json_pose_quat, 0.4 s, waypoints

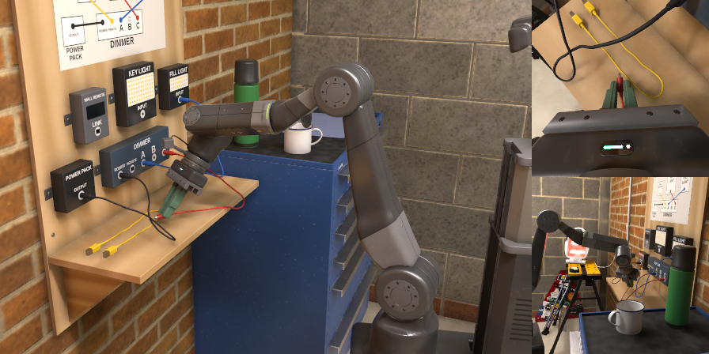R 627 -119 32, 45 39 -81, 65 -76 0, 11. Base. Camera 188 1148 589, 15 -93 -33, -99 -16 1
{"arm": {"position": [0.627, -0.119, 0.032], "rotation": [0.109, -0.891, -0.329, -0.292], "gripper": 0.011}, "base": [0.000, 0.000, 0.000]}

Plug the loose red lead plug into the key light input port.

{"arm": {"position": [0.637, -0.159, 0.155], "rotation": [0.040, -0.943, -0.120, -0.308], "gripper": 0.000}}
